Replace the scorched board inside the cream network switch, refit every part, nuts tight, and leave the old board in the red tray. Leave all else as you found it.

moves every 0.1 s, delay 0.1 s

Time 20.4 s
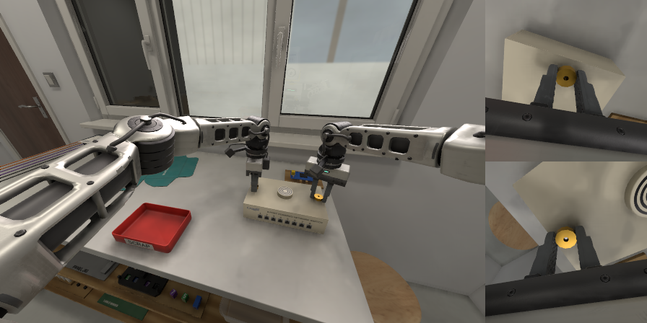C528 R561590353499600500405500532026e585523286 L510590366500600500494500600024e459527316

R500500500500439500500 L500500500500438500500
R500500500500439500500 L500500500500439500500e502495499
R500500500500438500500 L500500500500439500500
R500500500500438500500 L500500500500438500500
R500500500500439500500 L500500500500438500500
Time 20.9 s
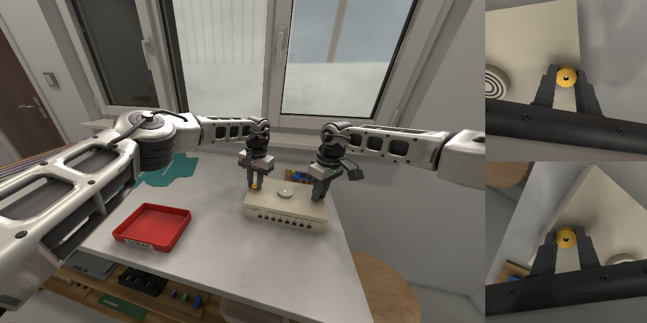C528 R561590353500600500430499429026e586526286 L510590366500600500407500538024e460525316

R500500500500439500500 L500500500500439500500
R500500500500439500500 L500500500500439500500
R500500500500438500500 L500500500500438500500e503493498
R500500500500438500500 L500500500500438500500
R500500500500438500500 L500501500500439500500
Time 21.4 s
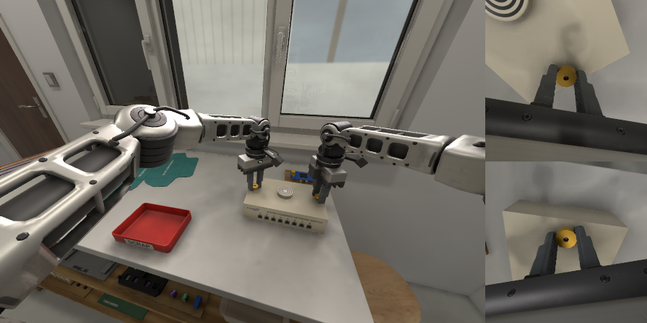C528 R561590353500600500534499406026e587528286 L510590366500600500426500433024e461523315

R500500500500439500500e501500499 L500501500500439500500
R500500500500441500500 L500501500500440500500
R500500500500450500500 L500501500500449500500
R500500500500462500500 L500501500500462500500
R500500500500478500500 L500501500500479500500
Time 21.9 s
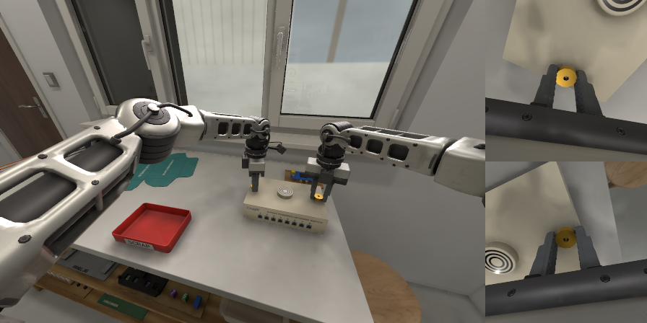C528 R561590353501600500596500473026e587529286 L511590366500600500512500401024e462521315

hold
hold
hold
R500500500500525500510 L500501500500525500510
R500500500500550500508 L500501500500550500500
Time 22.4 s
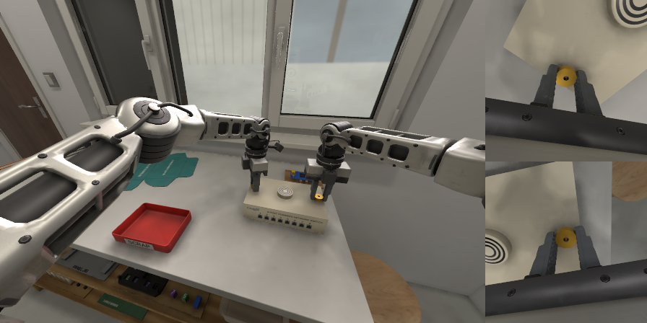C528 R561590353501600500594499467036e587529286 L511590366500600500506500400024e462521315

R500500500500561500500 L500501500500561500500
R500500500500561500500 L500499500500562500500
R500500500500561500500e498494500 L500499500500561500500
R500500500501561500500 L499500501500561500500
R500499500501562500500 L499500501500561500500
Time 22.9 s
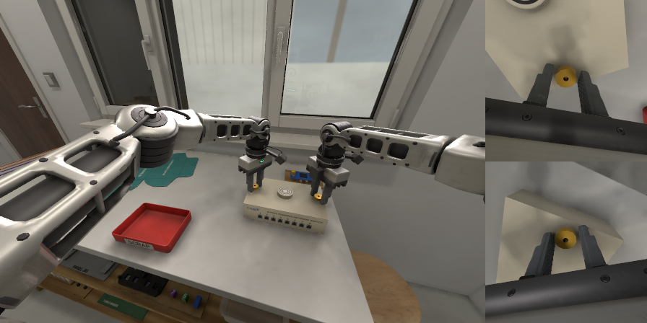C528 R562590353500600500512500401034e587527286 L510590366500600500413500451034e461524315

R500500500500562500500 L500499500500562500500
R500500500500562500500 L500500500500562500500
R500500500500561500500 L500500500500561500500e499501500
R500500500500561500500 L500500500500561499500
R500500500500561500500 L501499500500562499500
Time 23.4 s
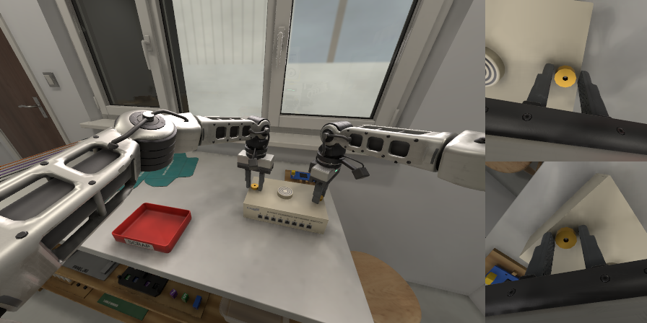C528 R562590353500600500416500446034e586526286 L510589366500600500418500557034e460526316

R500500500500561500500 L500500500500562500500
R500500500500562500500e497493500 L500500500500561500500
R500500500500562500500 L500501500500561500500
R499499500500561500500 L500500500500561500500
R500500500500561500500 L500500500500561500500
